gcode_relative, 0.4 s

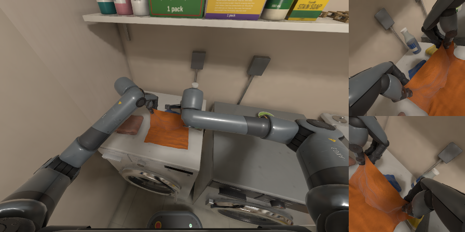R 561 -49 969, 0 1 -100, 100 -4 0, 0, tips 16 40 123, 24 50 125, 6 49 125, -13 48 121. L 603 117 971, -1 0 -100, -86 52 1, 0, tips 16 -38 124, 24 -52 125, 6 -51 125, -13 -47 121. Base. Head 0 46. Camera 131 0 1416, 70 0 -72, 0 -100 0

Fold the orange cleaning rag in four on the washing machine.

G4 P0
